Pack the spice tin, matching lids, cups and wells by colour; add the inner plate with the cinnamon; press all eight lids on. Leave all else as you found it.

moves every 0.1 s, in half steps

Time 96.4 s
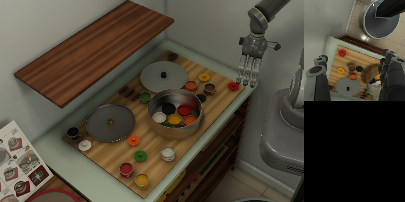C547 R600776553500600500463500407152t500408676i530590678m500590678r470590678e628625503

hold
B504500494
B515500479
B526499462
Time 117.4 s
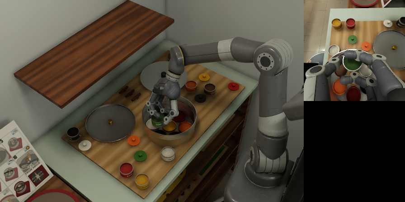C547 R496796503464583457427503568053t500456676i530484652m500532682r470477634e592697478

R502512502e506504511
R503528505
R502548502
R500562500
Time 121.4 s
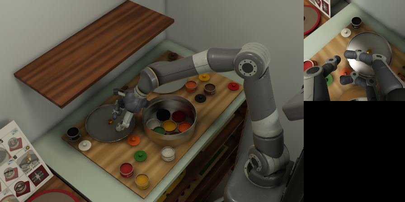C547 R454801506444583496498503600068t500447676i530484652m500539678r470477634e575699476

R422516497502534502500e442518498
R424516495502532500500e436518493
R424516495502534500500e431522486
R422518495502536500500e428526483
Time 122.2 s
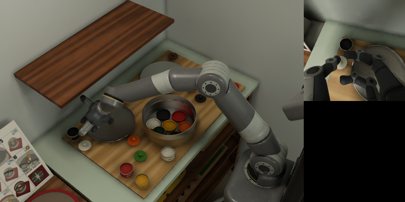C547 R418808505451583525550504586068t500447676i530484652m500539678r470477634e544712469

R420520496502534500500
R421520499502534500500
R436522499502528500500
R460524498504518501500
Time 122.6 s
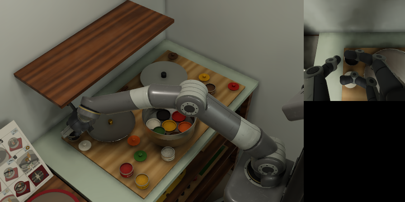C547 R403813505458583536569503573068t500447676i530484652m500539678r470477634e526726461

R480526501504508503500
R494528501502502502500
R500530502
R500526500500500500500
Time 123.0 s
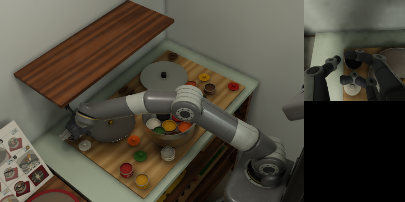C547 R401819505458583538570503571068t500447676i530484652m500539678r470477634e522730460

R500520500
R500512500
R502504500
hold
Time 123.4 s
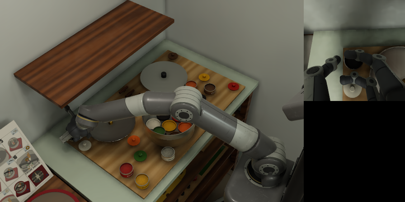C547 R401821504458583538570503571068t500447676i530484652m500539678r470477634e521731459

hold
R500500502
hold
R500500500t500515500m500494501
Rt500510502m500495502
Rt500509502
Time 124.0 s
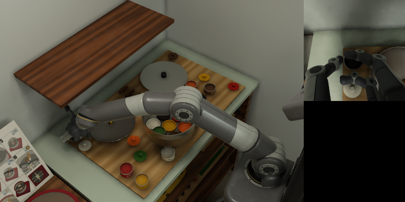C547 R401821505458583538570503571056t500456677i530484652m500535679r470477634e521731460

Rt500509502m500495502
Rt500509501
Rt500509501m500495501
Rt500510501m500494501
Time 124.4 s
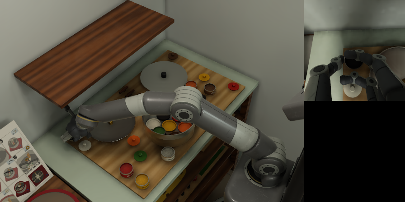C547 R401821504458583538570503571053t500460679i530484652m500536682r470477634e521731459

Rt500511500
Rt500510500m500492500
Rm500491499
hold
hold
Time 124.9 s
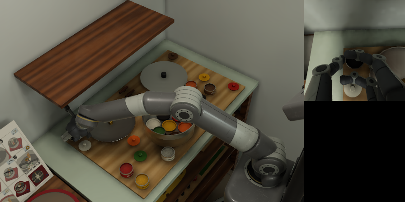C547 R401821504458583538570503571052t500462680i530484652m500538683r470477634e522731459

R504490503
R509478505
R531466511500502500500
R557460514500504500500e546446505
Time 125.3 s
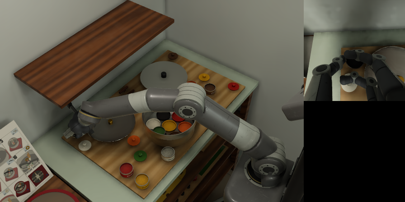C547 R406816506459583538571503570052t500463680i530484652m500538683r470477634e525727459

R578458519500504500500e560436505
R588462523500506500500e567436500
R592466523500506500500e567440498
R594468524498506498500
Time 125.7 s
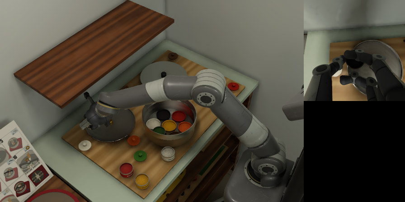C547 R426808511459582540573503568052t500463680i530484652m500538683r470477634e539713460

R593470526498506498500
R593470528500506498500
R593470526500506498500
R593470526500506500500
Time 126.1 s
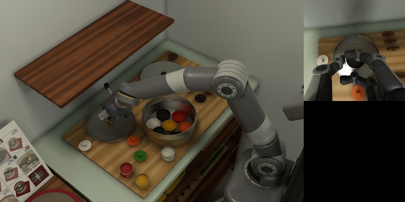C547 R447801517461582542576503565052t500463680i530484652m500538683r470477634e555702458

R593470526500506500500
R593472526498506498500
R593474526498506498500
R593478526500506498500
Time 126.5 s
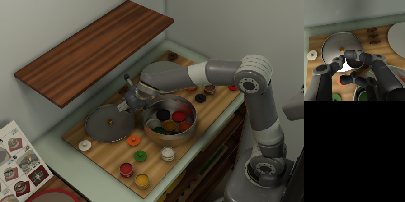C547 R468795523463582543579503561052t500463680i530484652m500538683r470477634e572695455

R596482524500506498500
R596488524500506498500
R597494526500506498500
R595498526498506498500
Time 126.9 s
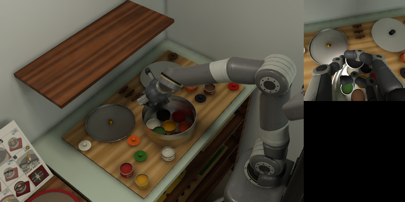C547 R489793528465582545581503558052t500463680i530484652m500538683r470477634e587692451

R584502522498506500500
R570506518500504500500
R545508511
R521508505500502498500
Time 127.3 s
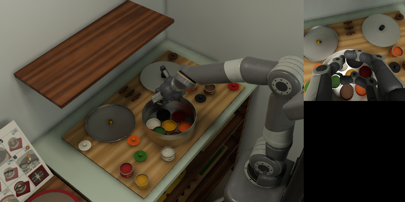C547 R502794531466582545582503556052t500463680i530484652m500538683r470477634e595691447

R506508501
R500504500
R500502500
hold
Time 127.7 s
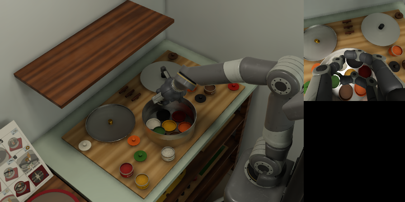C547 R503795532467583546583503556052t500463680i530484652m500538683r470477634e595691447

hold
hold
R502512498
R502528498
R502548498
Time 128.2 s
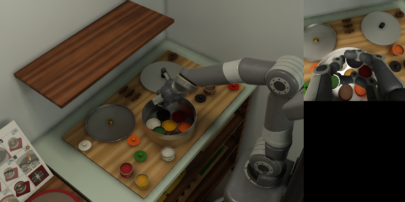C547 R503798531467583545583503556052t500463680i530484652m500538683r470477634e594691448

R502562500
R500566500
R500566500
R500552498
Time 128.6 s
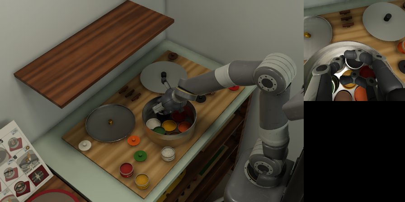C547 R503813531467583545583503556052t500463680i530484652m500538683r470477634e586692453

R500536498
R500524500
R500520500
hold
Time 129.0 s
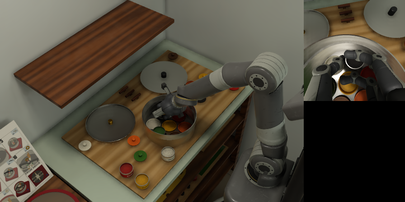C547 R503819531467583545583503556052t500463680i530484652m500538683r470477634e581693455

R500502498
hold
hold
Rt500488499m500503500
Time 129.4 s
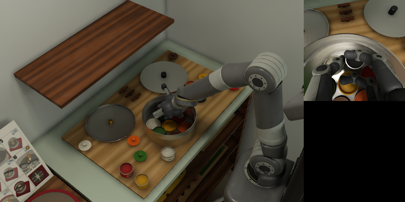C547 R503820531467583546583503556052t500463680i530484652m500539683r470477634e581693455

Rm500505500
Rt500488499m500506500
Rt500489498m500504499
Rt500495497m500504498
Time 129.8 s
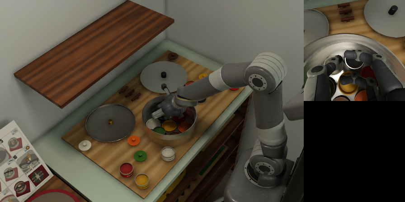C547 R503820531467583546583503556069t500451679i530484652m500543683r470477634e580693455

Rt500501497m500505498
Rt500505498
Rt500505499m500503498
Rt500504499
Rm500500498
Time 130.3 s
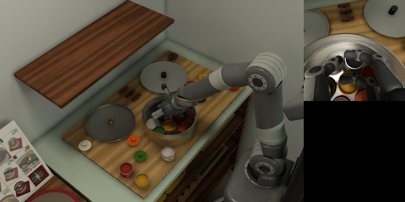C547 R503820531467583545583503556070t500454676i530484652m500548680r470477634e580693455

Rm500498499
Rm500497499
R502498500m500497499
R504488503m500498499
R505476505
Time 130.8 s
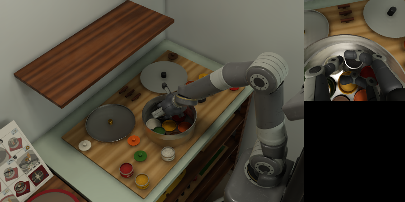C547 R504818532467583546583503556066t500455676i530484652m500544678r470477634e582693455

R504456503
R500442500498498500500
R497446495496492497500
R495460491492488497500
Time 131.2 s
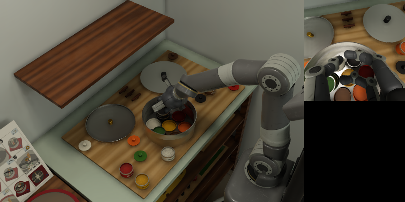C547 R504807531466584543581503559066t500455676i530484652m500544678r470477634e589691451

R493466491490486497500
R493464491487484494500
R492460489481482489500
R490458486478478487500
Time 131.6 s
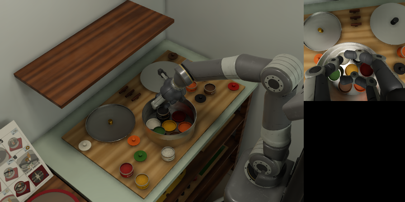C547 R502798528467590528573506568066t500455676i530484652m500544678r470477634e591691450

R488456486478476487500
R488456486478476487500
R490458486480476487500
R492468489485478490500
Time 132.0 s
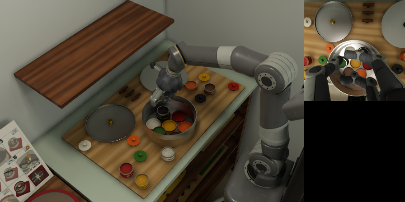C547 R499789524472596508561511579066t500455676i530484652m500544678r470477634e588692453

R495486493491484493500
R497498495497492495500
hold
hold
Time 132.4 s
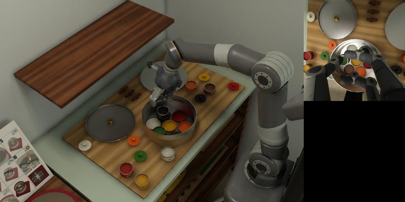C547 R499788523474596505556511582066t500455676i530484652m500544678r470477634e585692455

hold
hold
Rt500495500m500494501r500504506
Rm500489498
Rt500495500m500489498r500504506
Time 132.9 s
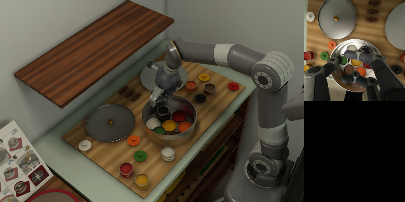C547 R499788523474596505556511582063t500451676i530484652m500537678r470480639e585692455

Rm500489498r500502505
Rm500489498
Rm500489497r500501503
Rm500490497r500501503
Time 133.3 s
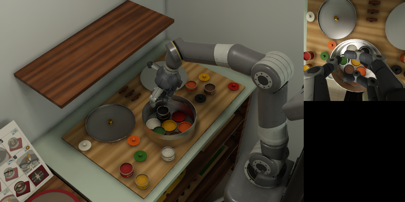C547 R499788523474596505556511582052t500450676i530484652m500525675r470481643e585692455

Rm500491498r500501504
Rm500492498
Rm500493498r500501503
Rm500493498r500501503
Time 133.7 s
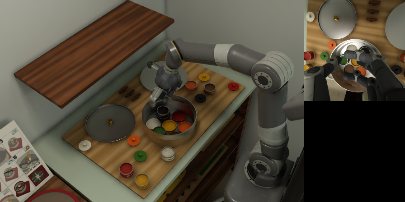C547 R499788523474596505556511582043t500450676i530484652m500516673r470482647e585692455

Rm500493499r500501503
Rm500491499r500501504
R497494495498496500500m500491498
R494492487498490500500m500490497
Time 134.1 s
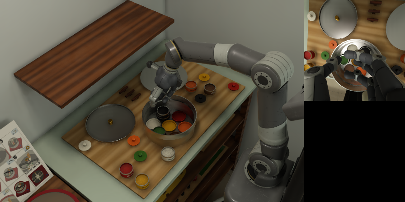C547 R499787522474597503555512583033t500450676i530484652m500506671r470484651e585692455

R482502471496480499500m500490496
R470514455494474497500m500491497
R463522448493470495500
R463522446489466494500m500497499
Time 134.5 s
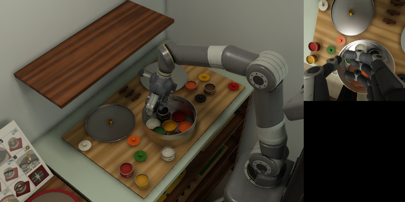C547 R493790514476597495540514591024t500450676i530484652m500497667r470484652e582693457

R465524446487466494500
R465526448487468494500
R465526448487468492500
R463526448489466492500
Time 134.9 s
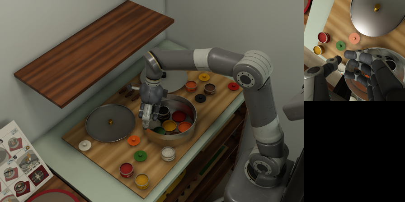C547 R485796500486597479513523597023t500450676i530484652m500496667r470484652e572696461

R463526448489466490500
R467526449489468490500
R467532449491468491500
R469538449493466491500
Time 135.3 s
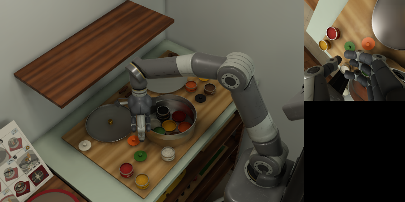C547 R477803489501596471490529595023t500450676i530484652m500496667r470484652e561701466

R472548454495468493500
R481556463497472495500
R491562480498482498500
R497562493
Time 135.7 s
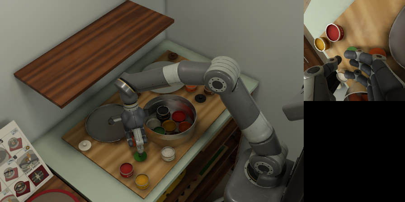C547 R474816482509595470475532591023t500450676i530484652m500496667r470484652e551707469

R500554498500500502500
R500542500
R502530500
R502522500
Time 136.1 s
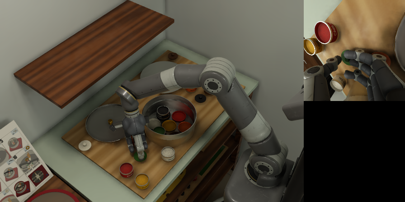C547 R474825482509595469475532591023t500450676i530484652m500496667r470484652e548710470

R500512500
R500504500
hold
hold
R500502500
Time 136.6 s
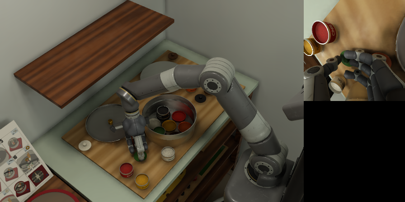C547 R474826482508595470475532591023t500450676i530484652m500496667r470484652e547710471

R500504500
hold
hold
Rt500512500m500501501
Rt500513503
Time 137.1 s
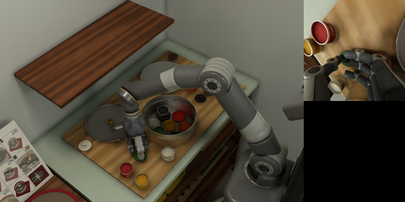C547 R474826482508595470475532591019t500454676i530484652m500496667r470484652e547710471

Rt500512503m500502502
Rt500511503
Rt500512502m500502502
Rt500514501
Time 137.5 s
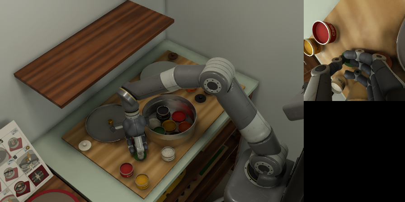C547 R474826481508595469475532591011t500463680i530484652m500497668r470484652e547710471

Rt500514500
Rm500499499
Rm500497497
hold
hold
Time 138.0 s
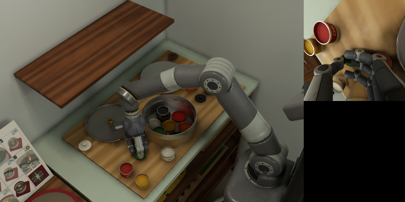C547 R474825481508595469475533591010t500466681i530484652m500500669r470484652e547710471

R500490502m500494497
R500470502m500491496
R500446500m500490495
R502430502
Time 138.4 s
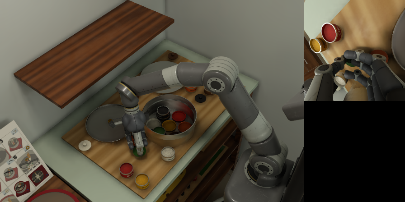C547 R474817482508595469475532591010t500467681i530484652m500500669r470484652e550708469

R511424510500498500500m500489493
R523422522500494500500
R537426540500492500500
R549436554500490498500
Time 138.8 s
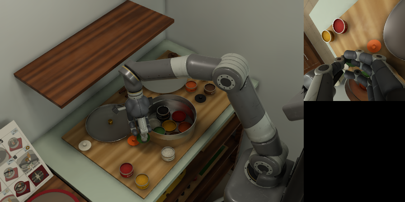C547 R480800488509595470470531590010t500467681i530484652m500500669r470484652e557703467

R559460567498490498500
R562486574498490498500
R557510567500490498500
R543526553500492498500
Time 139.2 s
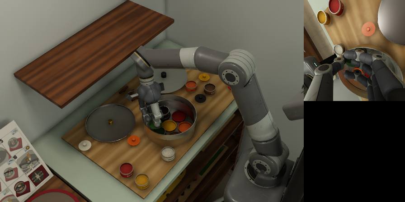C547 R493798503512595471464531588010t500467681i530484652m500500669r470484652e563702470

R522546531500494498500
R506560517500494500500
R499548506
R500528502
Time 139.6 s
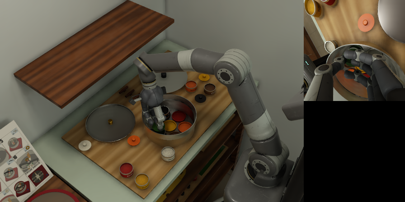C547 R495808506513595471461532586010t500467681i530484652m500500669r470484652e560704474

R500514500
hold
R500500500
R500500500
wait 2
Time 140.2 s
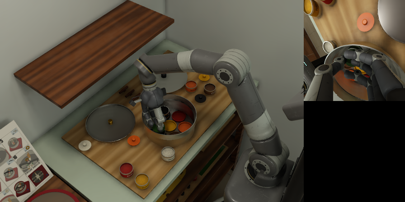C547 R494810506513595471461532587010t500467681i530484652m500500669r470484652e559704474

R501510496m500494497
R499520494m500491496e499504508
R498526498m500487493
R500528502502500500500m500486492
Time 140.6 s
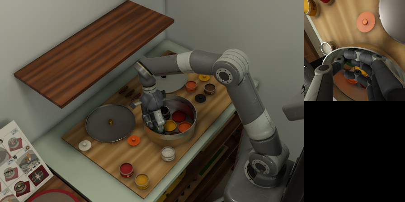C547 R494814506513595471461532587010t500467681i530484652m500500669r470484652e559705475

R500528500504500503500m500486491
R500528500508500503500m500486490
R500534500510500503500
R498542500510500503500m500496498
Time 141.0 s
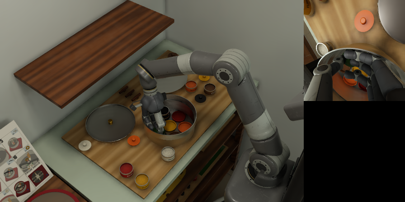C547 R494816506511596474461529588010t500464681i530484652m500497667r470484652e559705475

R500544500m500495498
Ri500499499
Rm500494498
Ri500499498
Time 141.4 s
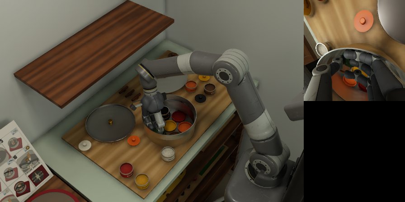C547 R494817506511596473461529587010t500463680i530484651m500496667r470484652e558705476

Rm500494497
R500540498
R501530496510498501500
R501516496506498499500
R501500496504500499500
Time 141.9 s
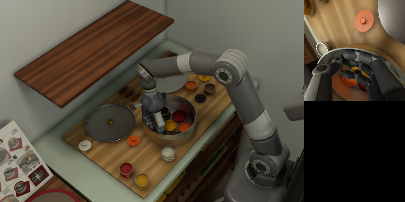C547 R494817506512595472461530587010t500463680i530483650m500497668r470484652e558706476

R501484496502500500500i500501502m500499499
R501476496502498500500i500502504m500497497
R500474498500500500500i500503505m500494495
R500482500500500500500i500501502m500489493
